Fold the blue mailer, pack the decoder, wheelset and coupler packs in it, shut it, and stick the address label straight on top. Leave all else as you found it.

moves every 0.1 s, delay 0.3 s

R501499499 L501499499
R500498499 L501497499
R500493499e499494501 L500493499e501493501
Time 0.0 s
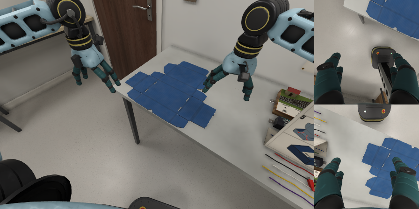C550 R558581334500600500404500530112t519434631i519566631m481566631r481434631e598537270 L448579343500600500596500470112t519566631i519434631m481434631r481566631e391536293 E517550

R500487498e500487501 L500487498e501487501
R501479498e500479500 L500479498e501479501
R501473498e499475500 L501473498e501474501
R501468498e498473501 L501468498e502472501
R500470499e498474501 L501469499e502473502
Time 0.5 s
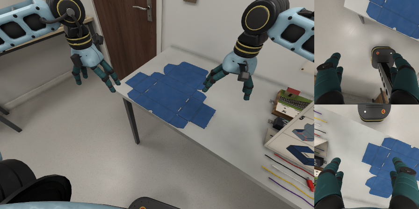C550 R558581334500600500404500530112t519434631i519566631m481566631r481434631e598537270 L448579343500600500596500470112t519566631i519434631m481434631r481566631e391536293 E517550

R500472499e499475501 L500471499e501474501
R500474499e499475501 L500473499e501473501
R501473498e499474501 L500473499e501473501
R501474498e500475500 L501474498e501474501
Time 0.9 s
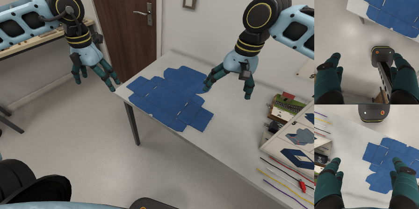C550 R558579334500600500404500530112t519434631i519566631m481566631r481434631e598536270 L448578343500600500596500470112t519566631i519434631m481434631r481566631e391536293 E517550

R501474498e499475501 L501474498e501474501
R501474499e499475501 L501474498e501474501
R501474499e499475501 L500474499e501474501
R500474499e499475501 L500474499e501474501
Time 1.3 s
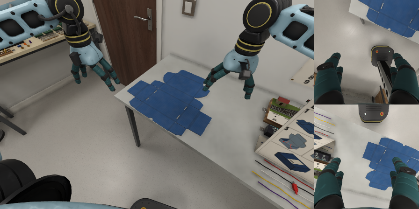C550 R558579334500600500404500530112t519434631i519566631m481566631r481434631e598536270 L448577343500600500596500470112t519566631i519434631m481434631r481566631e391536293 E517550

R500474498e499475501 L500474499e501474501
R500474498e499475501 L501474498e501474501
R501474498e499475501 L501474498e501474501
R501476498e500476501 L501475498e501475501
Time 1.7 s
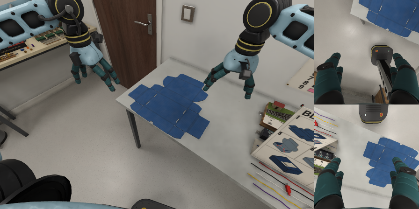C550 R558579334500600500404500530112t519434631i519566631m481566631r481434631e598536270 L448577343500600500596500470112t519566631i519434631m481434631r481566631e391536293 E517550

R501478499e500476501 L501477499e501475501
R501483499e500479501 L501482499e500477501
R501489499 L501489499
hold
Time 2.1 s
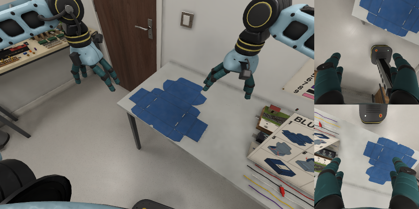C550 R558579334500600500404500530112t519434631i519566631m481566631r481434631e598536270 L448578342500600500596500470112t519566631i519434631m481434631r481566631e391536293 E517550

hold
hold
E497500
R500499498 E481498
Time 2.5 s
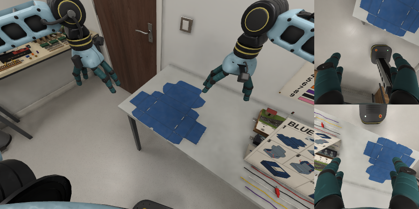C550 R558581334500600500404500530112t519434631i519566631m481566631r481434631e598537270 L448580343500600500596500470112t519566631i519434631m481434631r481566631e391537293 E517550

E454494
L500499498 E421489
E389485
E364482
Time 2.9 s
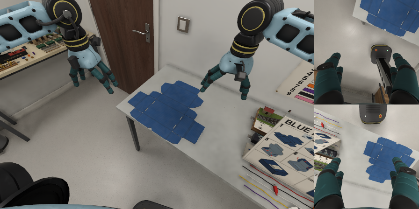C550 R554581336500600500403500526112t519434631i519566631m481566631r481434631e597537273 L444579341500600500597500474112t519566631i519434631m481434631r481566631e389537289 E514550

E348481
E343480
E349481
E365483
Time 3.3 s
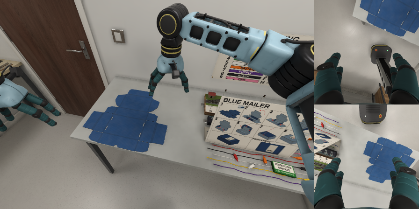C546 R501582349500600500402500480112t519434631i519566631m481566631r481434631e567538312 L401581304500600500598500520112t519566631i519434631m481434631r481566631e374538233 E488546

E390486
E423490
hold
hold
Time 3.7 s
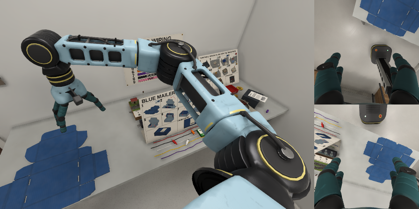C541 R430584326500600500433500426112t519434631i519566631m481566631r481434631e506540336 L376582231500600500567500574112t519566631i519434631m481434631r481566631e396540158 E452542

hold
hold
hold
hold
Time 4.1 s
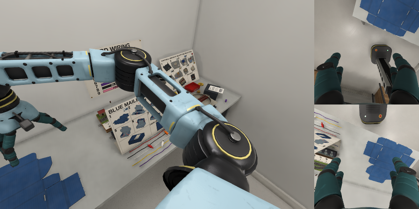C540 R412584310500600500449500414112t519434631i519566631m481566631r481434631e484540335 L378583206500600500551500586112t519566631i519434631m481434631r481566631e413540138 E440540

hold
B501501499
B503507495
B508516490
B513526483
B518534478
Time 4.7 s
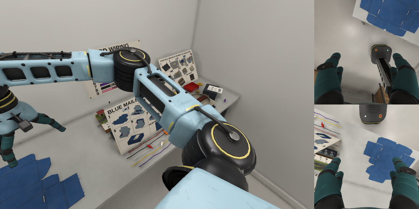C540 R412584310500600500449500414112t519434631i519566631m481566631r481434631e484540335 L378583205500600500551500586112t519566631i519434631m481434631r481566631e413540138 E440540

B522542472
B526549468
B529554464
B531557462
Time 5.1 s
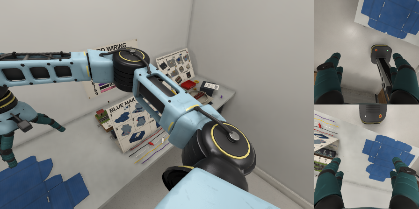C540 R411584310500600500449500414112t519434631i519566631m481566631r481434631e483541335 L378583205500600500551500586112t519566631i519434631m481434631r481566631e415540138 E440540

B532559461
B533560460
B532559461
B531557463
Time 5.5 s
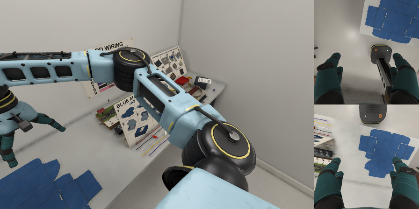C540 R412584310500600500449500414112t519434631i519566631m481566631r481434631e485541336 L378583206500600500551500586112t519566631i519434631m481434631r481566631e417540139 E440540

B528553465
B525547468
B521540473
B517533479
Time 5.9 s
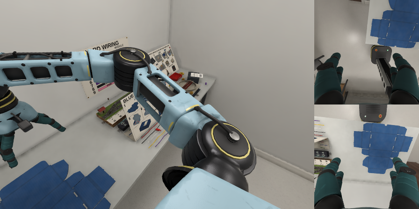C540 R412584310500600500449500414112t519434631i519566631m481566631r481434631e486540337 L378583206500600500551500586112t519566631i519434631m481434631r481566631e417540139 E440540

B512524485
B507514491
hold
hold
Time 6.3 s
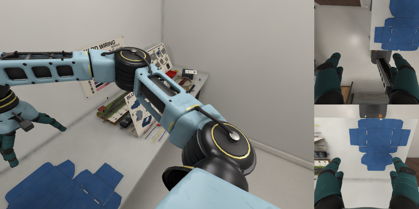C540 R413584311500600500449500414112t519434631i519566631m481566631r481434631e486540336 L379583206500600500551500586112t519566631i519434631m481434631r481566631e416540139 E440540

hold
hold
hold
R499500499
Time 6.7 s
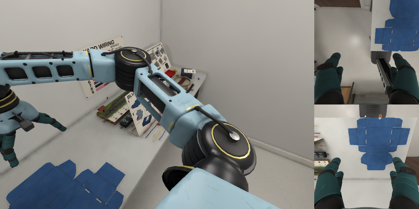C540 R412584310500600500449500414112t519434631i519566631m481566631r481434631e484540335 L379583206500600500551500586112t519566631i519434631m481434631r481566631e413540138 E440540

E510502
E534507
E567514
E600522
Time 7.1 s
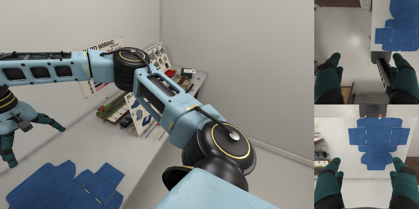C540 R412584310501600500449500414112t519434631i519566631m481566631r481434631e484540335 L378583206500600500551500586112t519566631i519434631m481434631r481566631e413540138 E440540

E627528
E642531
E643531
E630528
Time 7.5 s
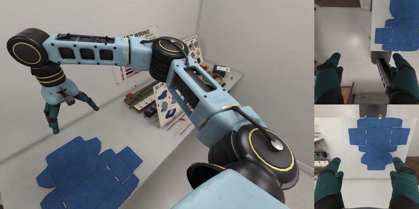C544 R439583332500600500427500432112t519434631i519566631m481566631r481434631e514539335 L377581241500600500573500568112t519566631i519434631m481434631r481566631e391539167 E456544

E605523
E571515
hold
hold
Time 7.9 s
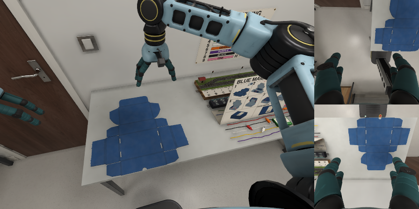C551 R506580350500600500401500484112t519434631i519566631m481566631r481434631e571537310 L404579309500600500599500516112t519566631i519434631m481434631r481566631e374536239 E490551

hold
hold
hold
hold
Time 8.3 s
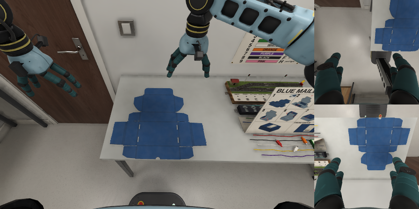C553 R528580347500600500400500502112t519434631i519566631m481566631r481434631e584536296 L420578325500600500600500498112t519566631i519434631m481434631r481566631e378536262 E501553

hold
Lt500502499i500498499m500498499r500502499
Lt500510495i500490495m500490495r500510495
Lt500520489i500480489m500480489r500520489
Lt500524484i500476484m500476484r500524484
Lt500518487i500480486m500480486r500520486
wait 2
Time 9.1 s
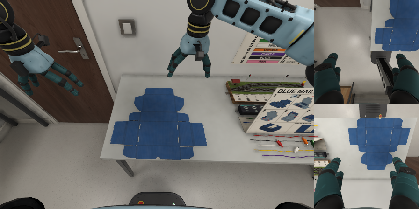C553 R528580347500600500400500503112t519434631i519566631m481566631r481434631e584536296 L420578325500600500600500497112t519576626i519425627m481425627r481575627e378536262 E501553

Lt500501499
hold
L502500499
L505502499501500498500
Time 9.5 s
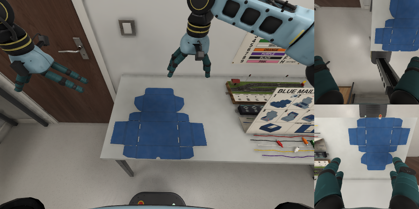C553 R528580347500600500400500503112t519434631i519566631m481566631r481434631e584536296 L420578325500600500600500497112t519594613i519405613m481405613r481595613e378536262 E501553

L510507500502501494500
L517513500504501488500
L524517500506501483500
L532519500508500478500
L540519501510499472500
L547516501511497467500
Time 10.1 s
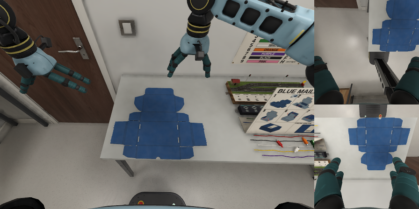C553 R528580347500600500400500503112t519434631i519566631m481566631r481434631e584536296 L423581326506600501600494497112t519595613i519405613m481405613r481595613e377537262 E501553

L552510502513494462500
L554501505513491459500
L555491512512487456500
L556484526508483453500
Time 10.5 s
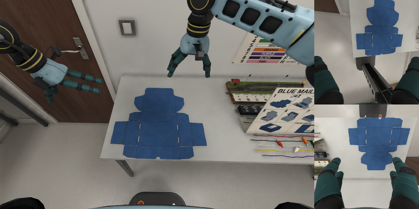C553 R528580347500600500400500503112t519434631i519566631m481566631r481434631e584536296 L436587327535593511594466495112t519595613i519405613m481405613r481595613e375543257 E501553

L557485544503479453500
L560493562495477456500
L563508572488475460500
L567527574481471463500
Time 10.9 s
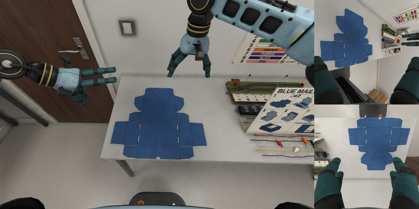C553 R528580347500600500400500503112t519434631i519566631m481566631r481434631e584536297 L456585331572564528567425499112t519595613i519405613m481405613r481595613e373548252 E501553

L567549568473467466500
L564571556465462470500e558571553
L556593541454457473500e565579537
L541610524442450476500e566579520
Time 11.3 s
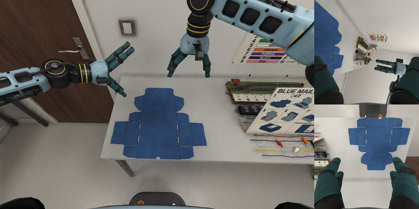C553 R528580347500600500400500503112t519434631i519566631m481566631r481434631e584536296 L477586354584530545522405522112t519595613i519405613m481405613r481595613e382552273 E501553

L518609508434446479500e559568506
L495591495435444482500
L477566486440445485500
L468544482448448488500
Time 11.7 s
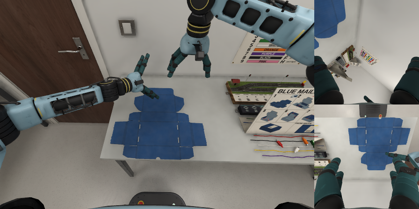C553 R528580347500600500400500503112t519434631i519566631m481566631r481434631e584536296 L496613372568532566471429564112t519595613i519405613m481405613r481595613e402576288 E501553

L466528480456452491500
L468517479463458495500
L473509479470464497500
L478504481476471498500
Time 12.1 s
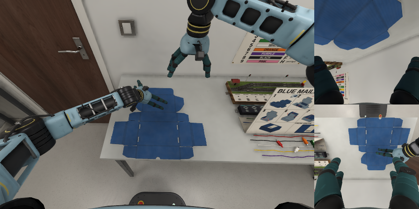C553 R528580347500600500400500503112t519434631i519566631m481566631r481434631e584536296 L491641370535571561420489559112t519595613i519405613m481405613r481595613e413589287 E501553

L484501485483478499500
L490500489489486500500
hold
L498499497497497501500
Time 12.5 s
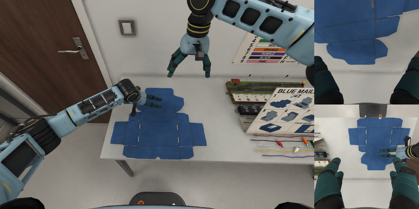C553 R528580347500600500400500503112t519434631i519566631m481566631r481434631e584536296 L480646363516590541402509518112t519595613i519405613m481405613r481595613e415590287 E501553

hold
L500499499
hold
hold
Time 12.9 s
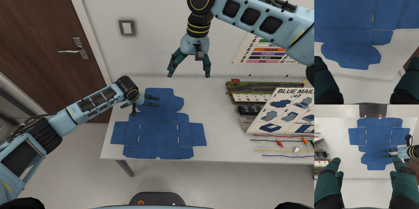C553 R528580347500600500400500503112t519434631i519566631m481566631r481434631e584536296 L478646360511593534401511504112t519595613i519405613m481405613r481595613e416590288 E501553

hold
hold
L500499498
hold
L500499498
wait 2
R502519501503500501500
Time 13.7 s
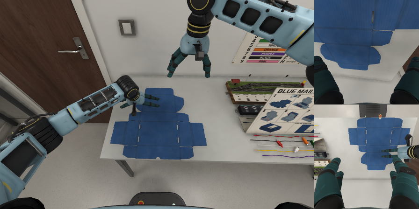C553 R528580347500600500400500503112t519434631i519566631m481566631r481434631e584536296 L478646360511594534401510504112t519595613i519405613m481405613r481595613e416589288 E501553

R504539503506501502500
R506555505508501502500
R507558506508501502500
R507559506508501502500e514524495
R506558505509501503500e513524495
